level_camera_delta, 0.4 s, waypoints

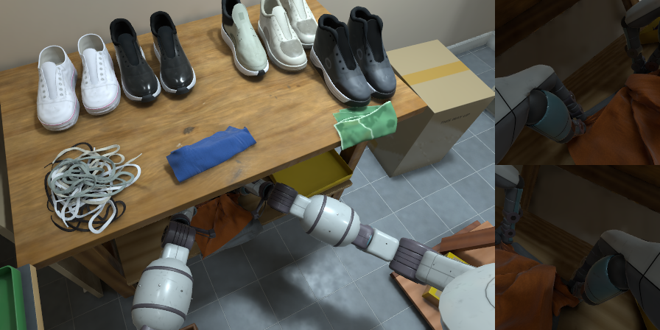R -35 1111 645, -38 89 23, -53 -42 74, 0, tips 20 52 153, 30 63 155, 6 60 154. L -192 1097 563, -5 93 37, 12 37 -92, 0, tips 22 -47 154, 30 -64 155, 6 -61 153. Base. Camera 1495, 1 83 56, 100 -1 0

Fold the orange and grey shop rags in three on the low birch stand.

R501503501500500500500t503516494i499488495m501496498 L497500499500500500500t503472489i498521491m500507497 B501501500
